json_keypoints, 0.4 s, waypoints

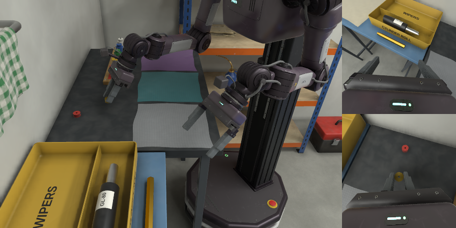R 568 -140 867, 55 -1 -83, -2 -100 0, 25. L 442 262 933, 71 0 -71, 0 -100 0, 110. Base. Camera 773 734 1422, -38 -72 -58, -89 46 1
{"right": {"points": [501.8, -139.3, 966.9, 568.2, -117.7, 866.8, 567.4, -163.1, 866.7]}, "left": {"points": [356.9, 262.7, 1018.3, 441.6, 197.4, 933.5, 441.9, 327.4, 933.3]}, "base": [0.0, 0.0, 0.000]}

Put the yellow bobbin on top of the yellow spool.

{"right": {"points": [466.5, -264.7, 1021.0, 535.4, -257.6, 920.7, 525.9, -299.6, 920.4]}, "left": {"points": [356.8, 262.0, 1018.4, 441.5, 196.8, 933.7, 441.7, 326.8, 933.5]}}
